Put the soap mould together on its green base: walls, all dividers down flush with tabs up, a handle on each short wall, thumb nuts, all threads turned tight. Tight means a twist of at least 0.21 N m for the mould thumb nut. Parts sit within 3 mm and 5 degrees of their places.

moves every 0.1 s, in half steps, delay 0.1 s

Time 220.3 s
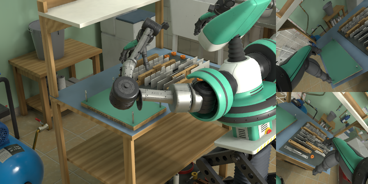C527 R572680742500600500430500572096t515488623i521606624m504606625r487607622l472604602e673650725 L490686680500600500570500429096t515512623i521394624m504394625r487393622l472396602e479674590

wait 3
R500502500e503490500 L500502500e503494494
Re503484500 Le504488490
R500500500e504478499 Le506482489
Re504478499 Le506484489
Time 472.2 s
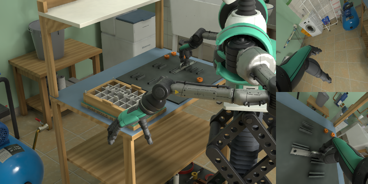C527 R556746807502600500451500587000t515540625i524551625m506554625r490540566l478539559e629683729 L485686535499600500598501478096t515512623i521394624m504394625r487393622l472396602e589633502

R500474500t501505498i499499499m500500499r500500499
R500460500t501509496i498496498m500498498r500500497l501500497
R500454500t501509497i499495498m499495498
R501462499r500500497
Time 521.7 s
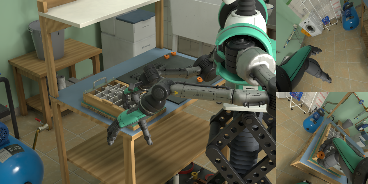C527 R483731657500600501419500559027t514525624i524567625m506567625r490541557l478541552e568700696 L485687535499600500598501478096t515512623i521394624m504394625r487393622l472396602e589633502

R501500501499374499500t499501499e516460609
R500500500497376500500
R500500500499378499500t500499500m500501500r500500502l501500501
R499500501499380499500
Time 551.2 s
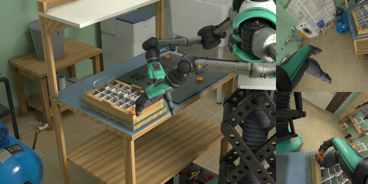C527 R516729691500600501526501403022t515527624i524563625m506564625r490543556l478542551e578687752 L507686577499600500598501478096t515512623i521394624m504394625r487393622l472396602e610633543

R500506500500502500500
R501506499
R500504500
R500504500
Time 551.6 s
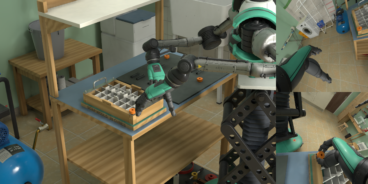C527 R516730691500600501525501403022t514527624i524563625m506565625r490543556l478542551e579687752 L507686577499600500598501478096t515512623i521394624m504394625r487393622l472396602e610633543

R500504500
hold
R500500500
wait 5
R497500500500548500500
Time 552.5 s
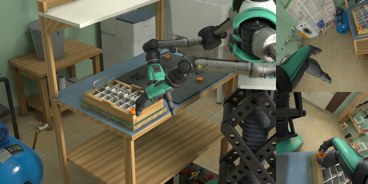C527 R516731691500600501525501403022t515527624i525563625m506564625r490543556l478542551e579687752 L507686577499600500598501478096t515512623i521394624m504394625r487393622l472396602e610633543

R496500499500596500500
R496500499500622500500
R497500500501624501500e582540508
R496500499500624503500
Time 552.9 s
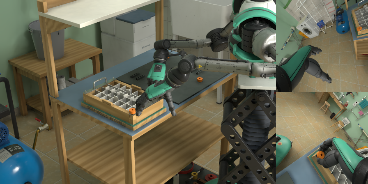C527 R516731691501600501461502408022t515527624i525563625m506565625r490543556l478542551e589692757 L507686577499600500598501478096t515512623i521394624m504394625r487393622l472396602e610633543

R494500500500624503500
R496500501499624501500e552548428
R496500501500626500500t501512497
R496500501503626500500e503528409
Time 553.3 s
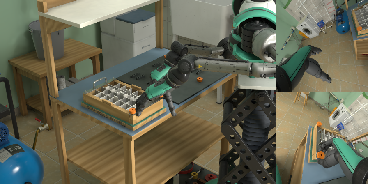C527 R515730690501600500404501471022t514526624i525562625m506564625r490543556l478542551e603701749 L507686577499600500598501478096t515512623i521394624m504394625r487393622l472396602e610633543

R497500503503624500500t501509498i499498499m500495498e466508429
R497500503503624500500t500503500i500499500m500498500e456500419
R497500503503608500500t500499500i500501500m500501500
R500500500504526499500i500502500m500502500
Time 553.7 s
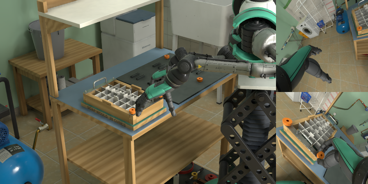C527 R515730691500600500417500556024t514524625i524562625m506564625r490543556l478542551e600705732 L507686577499600500598501478096t515512623i521394624m504394625r487393622l472396602e610633543

R501500499503436497500t501500500i500503500m500502500
R503502500501386499500t501499500i500503500m500503500e517488613
R503502503500376500500t500498500
R503502503500374500500t499499499
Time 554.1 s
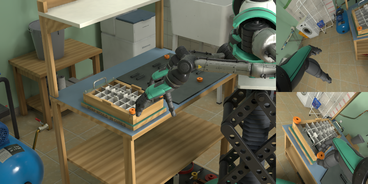C527 R515730690500600501401500517029t515523625i524565625m506568625r490543556l478542551e601704737 L507686577499600500598501478096t515512623i521394624m504394625r487393622l472396602e610633543

R503500500499374499500t499500499i500503500m500501500r500499502l500499501
R501498499499374499500t500501500i500503500m500501500r500497503l500499504
R500498500499374499500r500498506l500499503
R500498503497374497500i499502500m500501500r500499504l501499505
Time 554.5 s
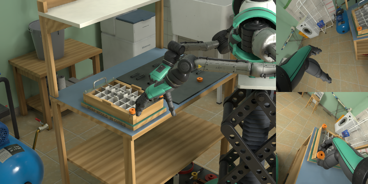C527 R515731690500600503424502435031t514523624i524568625m506569625r490540558l478540554e598695758 L507686577499600500598501478096t515512623i521394624m504394625r487393622l472396602e610633543

R500496503496374499500t500502500i499499500m500498500r500500507l501499505
R499496501496374499500t500505500i500497500m500495500
R499496499496390499500
R499496499496472499500t500504500i500497500m500495500
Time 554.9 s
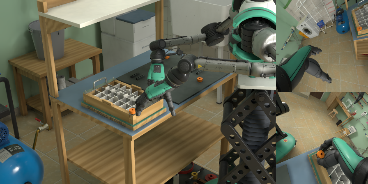C527 R515731691500600502502502400026t515526624i524567625m506566625r490540566l479539559e583686760 L507686577499600499598501478096t515512623i521394624m504394625r487393622l472396602e610633543

R500498500499562499500t500501500i499500500m500499500
R503498503500612500500t500506498i499499500m500499499r500500498l500500499e576532534
R504498501500622500500t502510497i499497499m500497498r500500497l500500497
R501498499499624501500t503511498i500496499m500495498r500500497
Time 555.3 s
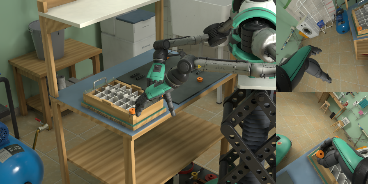C527 R515731691501600502461502408024t513527624i523567625m506565625r490540565l479539558e587687762 L507686577499600500598501478096t515512623i521394624m504394625r487393622l472396602e610633543

R500498497499624501500i500495499m500493498r500500497l501501498
R501498496500624503500t504509498r500500497l501501498e544556436
R501498496501624501500t504510497m500495498r500500497l501501498
R500498497501626501500t504511497r500500497l500500498
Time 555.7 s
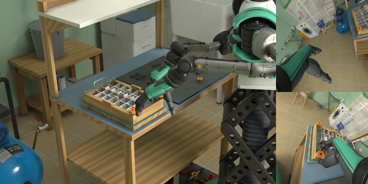C527 R515731691501600501404501471022t514527624i524566625m506564625r490540561l479540555e599696757 L507686577499600500598501478096t515512623i521394624m504394625r487393622l472396602e610633543

R499498496501626501500t503508498i499497499m500497498
R499498496503624500500t501503500i500499500m500499500r500500501l500500501
R499496496503608500500t499500500i500501500m500501500e469506390
R499496496503526500500t500499500i500502500m500502500
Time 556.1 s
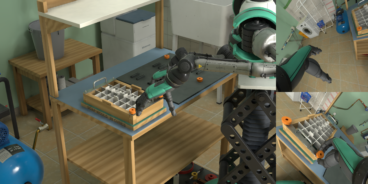C527 R516730691500600500417500555024t513526624i524565625m507564625r491540560l479540554e600705734 L507686577499600499598501478096t515512623i521394624m504394625r487393622l472396602e610633543

R497498497501436499500i500503500m500502500
R499502501501388499500t502499500i500503500m500502500e517486610
R501500501500376500500t501499500i500501500
R501500501500374500500
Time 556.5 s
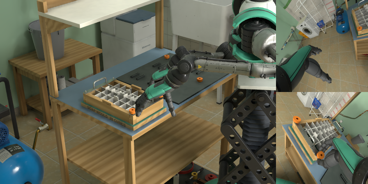C527 R515731691500600501401500517029t514524624i524569625m507567625r491540561l479541555e600704739 L507686577499600500598501478096t515512623i521394624m504394625r487393622l472396602e610633543

R500498500499374499500
R499498499499376499500m500502500r500500502l500500502
R500498500497376500500t501500500i500501500r500500503
R500498503497376500500r500500503
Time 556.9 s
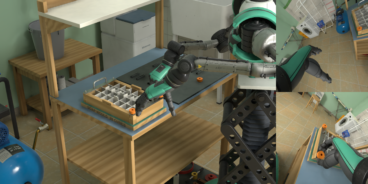C527 R515731691500600503425502434030t514523624i524568625m507569625r491540562l479540556e597694759 L507686577499600500598501478096t515512623i521394624m504394625r487393622l472396602e610633543

R499498501497376497500t501503500i500499500m500497500r500500503l500499503
R497496500497374497500t500505500i500497500m500495500
R499496499496382499500t500505500m500495500l500499502
R500496497496422499500t500505500i500501500m500498500
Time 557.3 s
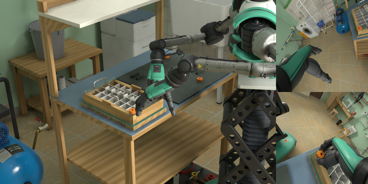C527 R515731691500600502502502400025t515527624i524568625m506566625r491540566l479539559e583685761 L507686577499600499598501478096t515512623i521394624m504394625r487393622l472396602e610633543

Rt500502499i500499500
Rt500507498i500498500m500498499r499501499l500500499
Rt500512497i499496499m500496498r500500497l501500497
R500498500500508500500i499496499r500500497
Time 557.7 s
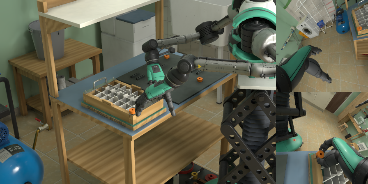C527 R515731691500600501525501403024t515527624i524567625m506565625r490540565l478539559e576682756 L507686577499600500598501478096t515512623i521394624m504394625r487393622l472396602e610633543

R501498499501548501500t501512497i500496499m500495498r500500497l501501497
R503498500503594500500i500496499r500500497
R504498501500620500500r500500497l500500498
R503498500499624501500r500500497l500500498e578534521
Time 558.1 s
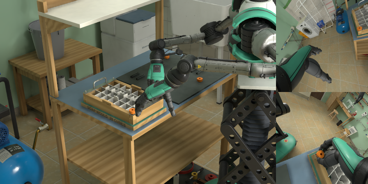C527 R515731691500600502493502400023t515528624i524566625m507565625r490540562l479540556e582685761 L506687577499600500598500478096t515512623i521394624m504394625r487393622l472396602e610633543

R501498499500624503500
R500498497500624503500m499494498r500501497l500501498
R500498497500624503500
R499498499501624501500
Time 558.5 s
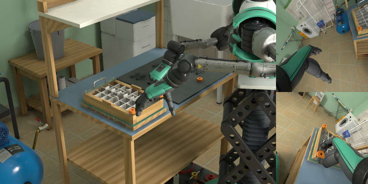C527 R516731691501600501413501451022t514528624i524566625m506565625r490541558l479541553e596692761 L507686577499600500598501478096t515512623i521394624m504394625r487393622l472396602e610633543

R499498499501626501500m500494498r499501499l500501498
R499498499501626501500t502508498i499497499m500496498l500501499
R499498499503626500500t501503500i500499500m500499500r500501500l500500501
R500498500503610500500t499500500i500501500m500501500r501499501l500499501
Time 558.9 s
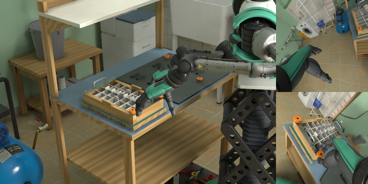C527 R516730691500600500407500537023t514528624i524566625m506565625r490542557l478542551e600703742 L507686577499600500598501478096t515512623i521394624m504394625r487393622l472396602e610633543

R500498500503528500500t500499500i500502500m500502500
R500500500503436500500i500503500m500502500e509494565
R500500503503386500500t501499500m500502500
R501500504501376499500i500499500
